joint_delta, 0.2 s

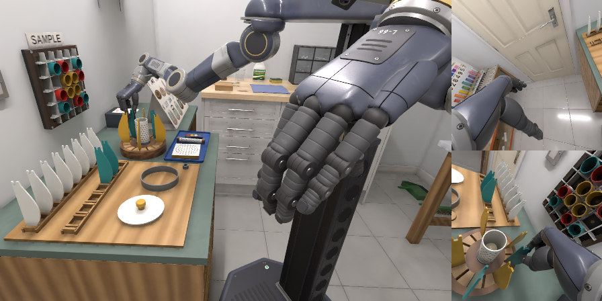R joints 49 62 45 43 2 -101 -89, 426 -615 135, 3 10 -99, 94 33 6, 0, tips 15 40 124, 16 54 126, 6 45 63, -10 42 56, -22 42 51. L joints 86 79 -49 127 83 -99 33, 361 311 359, 0 0 -100, -100 0 0, 96, tips 15 12 123, 21 -106 124, 4 -106 125, -13 -107 122, -28 -104 102. Torso joints 651. Base. Camera 537 449 485, -43 -79 -44, -89 46 5

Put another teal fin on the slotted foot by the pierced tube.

R502499500495500505499500t501509497i501492497m500500500r500500500l500500500 L499501500500500500501500 B500500500
